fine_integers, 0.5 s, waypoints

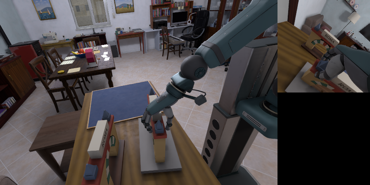R 67 -535 217, 9 -1 -100, -15 -99 0, 47, tips 16 16 125, 21 77 126, 4 77 125. Base. Camera 399 -633 589, -84 10 -53, 17 98 -9
6717,-53508,21722,31246,-2298,1454,4651,1561,1572,12480,2127,7727,12584,399,7719,12516,0,0,0

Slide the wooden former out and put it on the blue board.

6788,-53449,23438,31244,-2295,1460,4515,1477,1699,12483,2126,7765,12534,399,7756,12509,-8,0,-6
